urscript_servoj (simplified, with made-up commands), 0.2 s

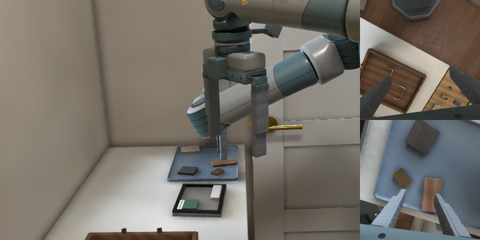R joints 61 27 106 106 115 96 -109, 175 -719 62, 0 1 -100, -45 -89 -1, 62. L joints 107 9 -89 82 107 -95 74, 601 -43 398, 0 0 -100, 0 100 0, 128. Torso joints 772. Base. Camera 1104 654 706, -46 -84 -29, -86 50 -7
right: servoj([1.0687, 0.4672, 1.8426, 1.8492, 2.0075, 1.6722, -1.8943])
right: rq_move(131)
left: servoj([1.8740, 0.1511, -1.5605, 1.4342, 1.8608, -1.6646, 1.2997])
left: rq_move(0)
set_torso([0.772])
set_base([0.000, 0.000, 0.0000])

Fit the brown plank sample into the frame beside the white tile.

right: servoj([1.0270, 0.5205, 1.8700, 1.7845, 2.0341, 1.6577, -1.9339])
left: servoj([1.8738, 0.1508, -1.5608, 1.4330, 1.8608, -1.6652, 1.2988])
set_base([0.000, 0.000, 0.0001])
